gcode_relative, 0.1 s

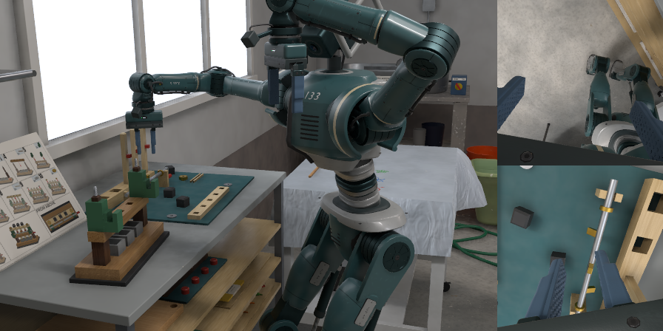R 475 -385 187, 0 0 -100, 98 -19 0, 32. L 299 297 419, 0 0 -100, 0 -100 0, 110. Base. Camera 778 1405 613, -33 -91 -26, -94 34 -2

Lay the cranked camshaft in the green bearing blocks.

T1 G91 G1 X-6.2 Y-20.0 Z-7.5 A0.1 B0.0 C-5.3 S31.9
